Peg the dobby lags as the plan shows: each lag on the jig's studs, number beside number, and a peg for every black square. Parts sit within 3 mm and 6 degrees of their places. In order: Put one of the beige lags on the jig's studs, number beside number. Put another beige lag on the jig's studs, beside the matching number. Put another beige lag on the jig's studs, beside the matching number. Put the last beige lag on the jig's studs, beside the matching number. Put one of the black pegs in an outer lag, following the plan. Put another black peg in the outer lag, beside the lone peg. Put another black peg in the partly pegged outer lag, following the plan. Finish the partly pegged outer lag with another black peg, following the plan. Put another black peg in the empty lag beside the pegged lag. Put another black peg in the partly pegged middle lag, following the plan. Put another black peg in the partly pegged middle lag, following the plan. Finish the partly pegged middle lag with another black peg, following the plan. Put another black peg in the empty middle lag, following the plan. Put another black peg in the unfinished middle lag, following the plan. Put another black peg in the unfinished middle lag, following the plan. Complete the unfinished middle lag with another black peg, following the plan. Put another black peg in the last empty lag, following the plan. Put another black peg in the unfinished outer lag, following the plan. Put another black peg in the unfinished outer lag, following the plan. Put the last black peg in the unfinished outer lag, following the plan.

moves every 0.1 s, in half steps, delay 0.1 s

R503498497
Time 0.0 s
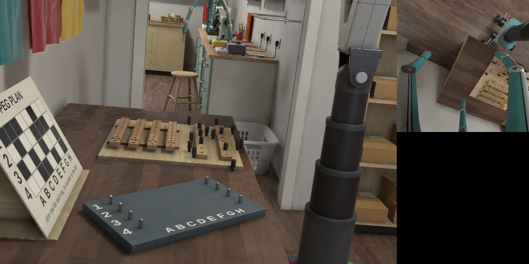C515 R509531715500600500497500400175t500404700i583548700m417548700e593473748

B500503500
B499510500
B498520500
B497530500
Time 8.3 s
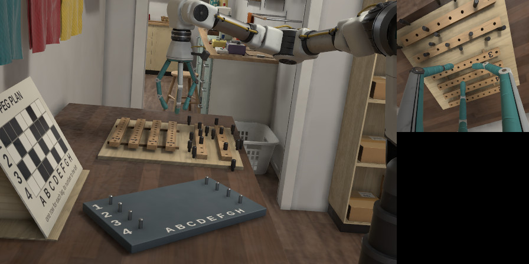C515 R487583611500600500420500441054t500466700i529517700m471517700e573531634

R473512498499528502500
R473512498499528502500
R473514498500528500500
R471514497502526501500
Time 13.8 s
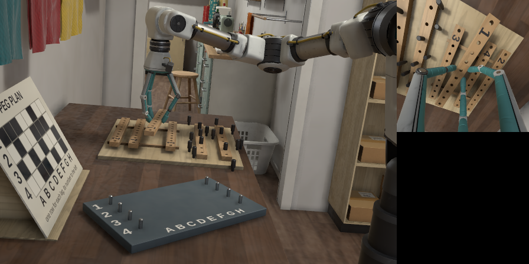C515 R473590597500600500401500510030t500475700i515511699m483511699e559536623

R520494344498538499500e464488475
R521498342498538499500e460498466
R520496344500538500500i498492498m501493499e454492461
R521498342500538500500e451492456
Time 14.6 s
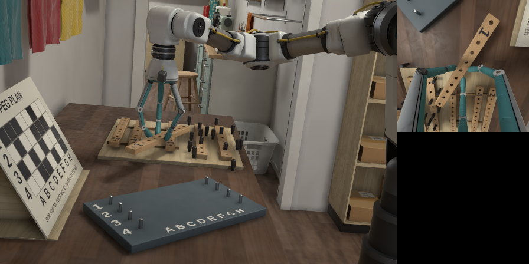C515 R480589549500600501413500549030t500474700i516511699m483510699e544533609

R520498344499538502500e441486424
R520498344499538502500e444486421
R520498344500538500500e444492408
R519502348500536500500e451506403
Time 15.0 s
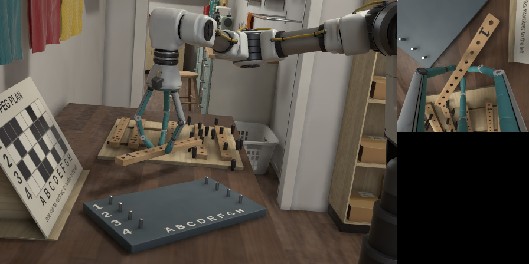C515 R483589525500600500425500566030t500474700i516511699m483510699e535531596

R517506360500534500500e458514404
R515518390499524502500e473520424
R511528425499516502500e486522449
R508530460
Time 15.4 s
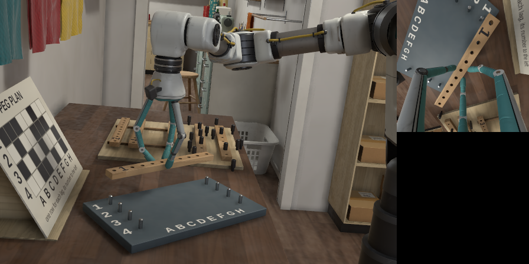C515 R485591505500600501437500578030t500474700i516511699m483510699e530534582

R506526481
R504518493
R503512497
hold
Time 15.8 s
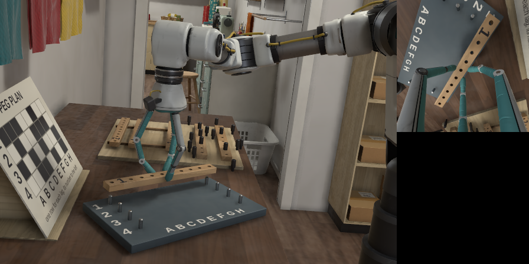C515 R486595501500600500439500579030t500474700i516511699m483510699e530536581

hold
hold
hold
R500502497500498500500
R498506499
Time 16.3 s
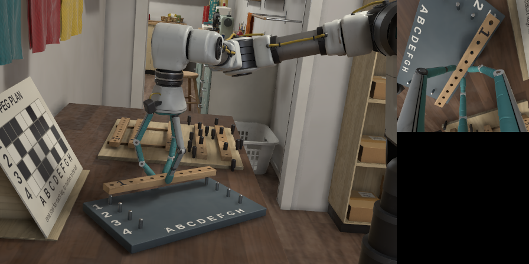C515 R486596501500600500439500579030t500474700i516511699m483510699e530536581

R498512499
R500516497500498500500
R501520496
R503522497
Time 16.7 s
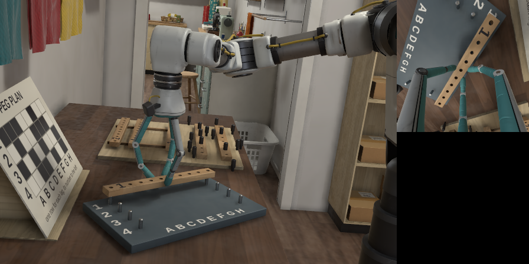C515 R485598501500600500438500578030t500474700i516511699m483510699e530537581

R503522497
R503522500t500508498i498494499m500496499
R501516498t500503500i499498500m500499500
R503508497t500499500i501500500m499500500
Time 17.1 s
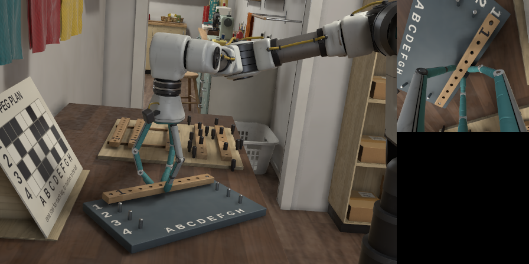C515 R485602501500600500438500578030t500474700i516511699m483511699e531539580

Rt500499500i501500500m499501500
R503498497t500498500i502501500m498501500
Rt500498500i503501500m497501500
Rt500496500i507503500m494502500
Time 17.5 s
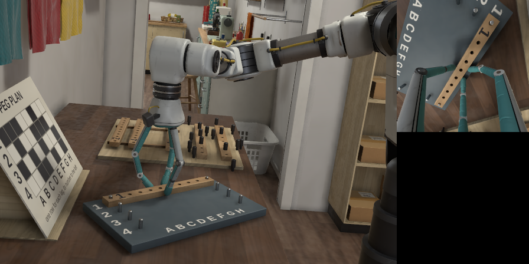C515 R485603501500600500438500578034t500472700i517512699m482512699e531539580

Rt500498499i508503500m494502500
Rt500500499i506502500
Ri503500500
Rt500501500
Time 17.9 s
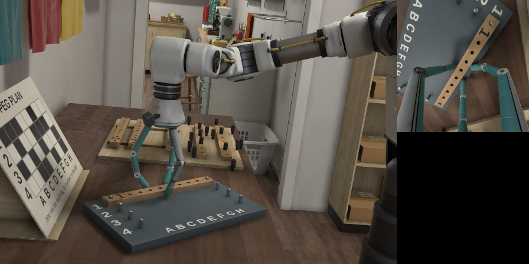C515 R485603501500600500438500578046t500470699i525515699m475514699e531539580

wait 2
R501480498
R502462501t500497500i503502500m497502500
R497440513500498500500t500496500i504502500m495503500
R491432529500494500500t500496500
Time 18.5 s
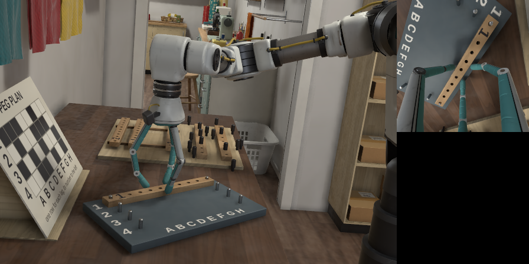C515 R485600501500600500438500578049t500469699i527515699m474515699e530538581

R480440564500486500500m498501500e504460545
R467456598500476500500
R458476624501470498500
R453488639500466500500
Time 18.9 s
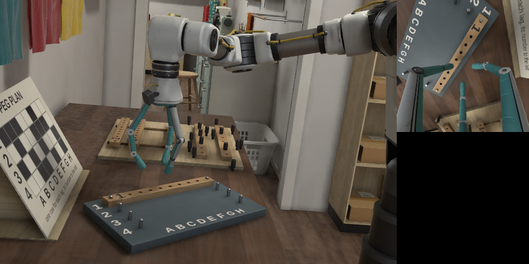C515 R482592511500600500431500573055t500466699i529517699m471517699e532532589

R451494645500466500500
R450496646500464500500
R451498647500464500500e534474565
R450498646502464501500
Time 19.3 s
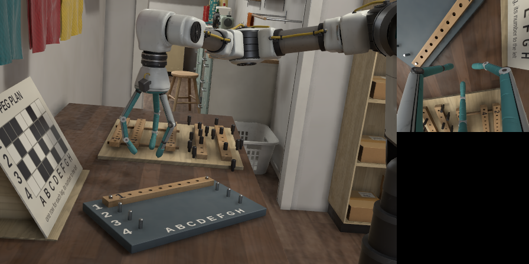C515 R473591534500600499419501559055t500466699i529517699m471517699e537529601

R451498647502464501500
R451496647502464501500
R451496647502464501500
R451496647502464501500
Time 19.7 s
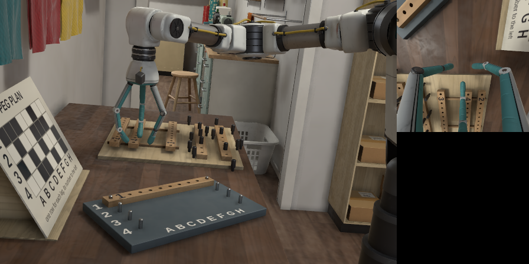C515 R465591557500600499409500542055t500466699i529517699m471517699e542526608

R451498647502464501500
R450498646502464501500
R448498648502464501500e496478502
R450496646502464501500
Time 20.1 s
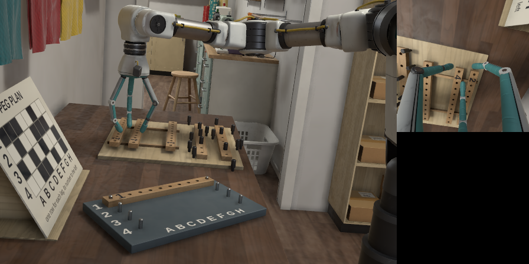C515 R456591580500600499403500524055t500466699i529517699m471517699e543524611

R451500645502464501500
R456510636502466501500
R464528611502472501500
R475546581502478501500
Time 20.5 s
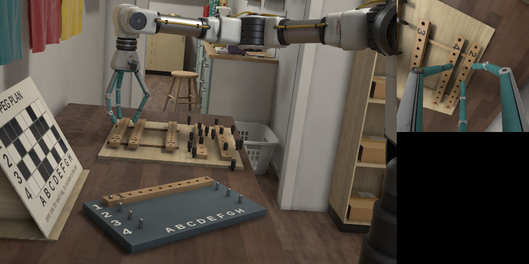C515 R448592602500600499400501505055t500466699i529517699m471517699e540521607

R487550546
R496546523
R499536507
R503526500502498501500
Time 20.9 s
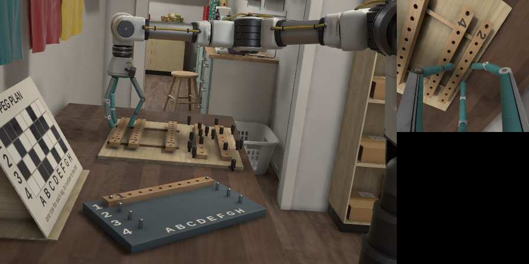C515 R445600610500600499400500498055t500466699i529517699m471517699e538523604

R503516497
hold
hold
hold
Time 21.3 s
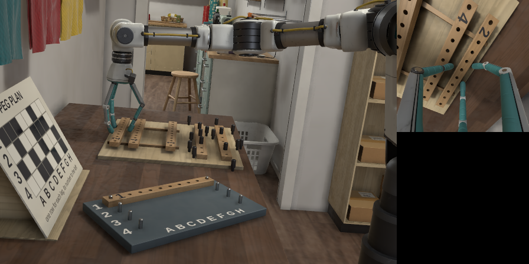C515 R445603610500600500400500497055t500466699i529517699m471517699e538524603

hold
hold
hold
R505498497
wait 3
Rt500502500i498499500m502499500
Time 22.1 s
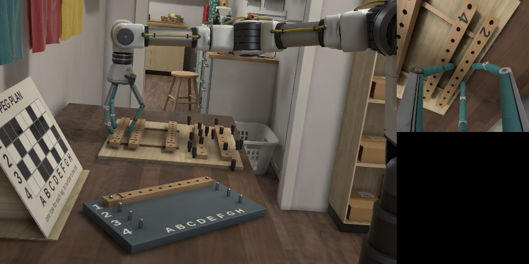C515 R445603610500600500400500497054t500466699i529516699m471517699e538525604

Rt500505500i496498500m504498500
R505496497i496498500
Rt500505500i496498500m504498500
Rt500505500i496498500m504498500
Rt500505500i496497500m504498500
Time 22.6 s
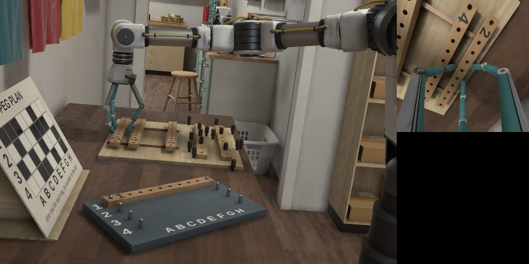C515 R445603610500600500400500497042t500473699i524514699m476514699e538525604

Rt500505500i496497500m504498500
Rt500499500i500499500m504497500
Rt500499500
Ri501500500m504497500
Rt500503499i497498499m501499499
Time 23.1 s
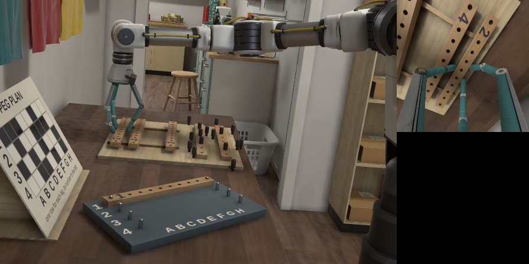C515 R445603610500600500400500497037t500474700i523513700m481512700e538525604

Rt500507498i492495498m506496498
Rt500509498i490494497m507495497
R504484498i493495498m507494498
R503468497i497495499m504494499
R505444491500502500500
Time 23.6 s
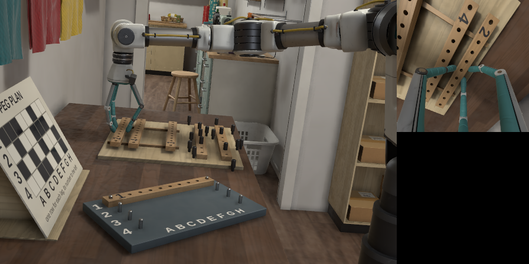C515 R445602610500600500400500497031t500475699i517512698m484512698e538524604

R510428479500504500500i499495499m502494499e504468514
R520426454500512500500
R531436429500518500500
R543458400501524498500
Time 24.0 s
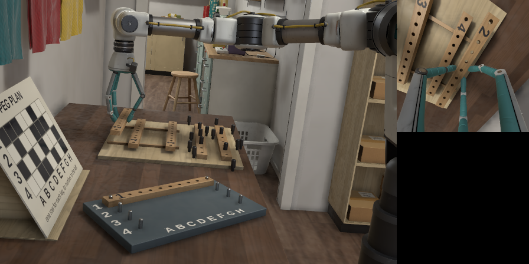C515 R447592605500600500400500502031t500475699i517511698m484511699e541520609

R548476378501528498500i499494499m502493498
R554490365500530500500
R555494361500532500500
R557496359498532499500i500495499m500493499e506518500
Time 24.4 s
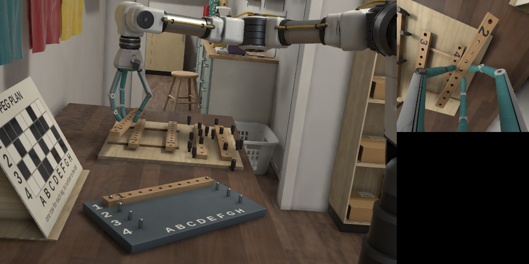C515 R455590586500600501402499517031t500474699i518511698m484511698e544522612

R557496359498532499500e498512493
R557498359498532499500
R557498359498532499500
R557496359498532499500i495497499m505496499
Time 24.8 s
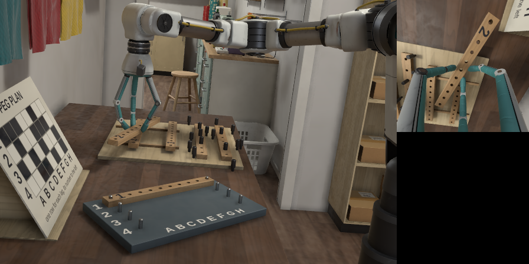C515 R464589565500600500406500534031t500474700i518511698m483510698e543525611

R557496359498532499500
R557496359500532500500
R555498358500532500500i497495499m504495498e472516455
R554496359500532500500e469514450
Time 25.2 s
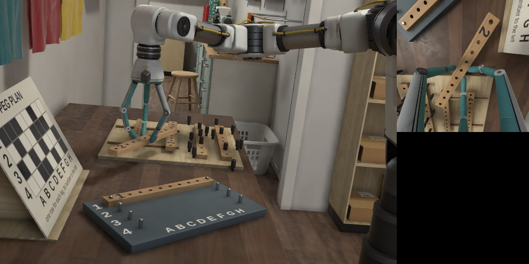C515 R472589543500600500413500550030t500475699i516512698m484511699e540528605

R555496361498532499500e467514443
R557496359498532499500e466518437
R557498359498532499500e466520429
R557498359498532499500i498494499m503494499e465518423
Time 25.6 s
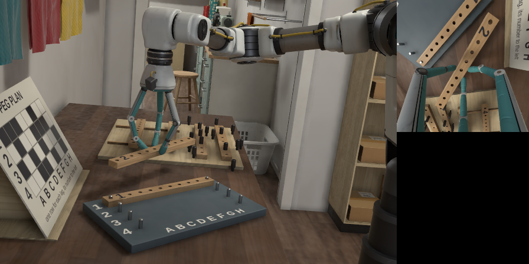C515 R481589522500600500423500564030t500475699i516511698m485511698e534530595

R555498361500532500500e465512421
R553502367500530500500e465492423
R548508378500526500500e469488429
R538518406500518500500
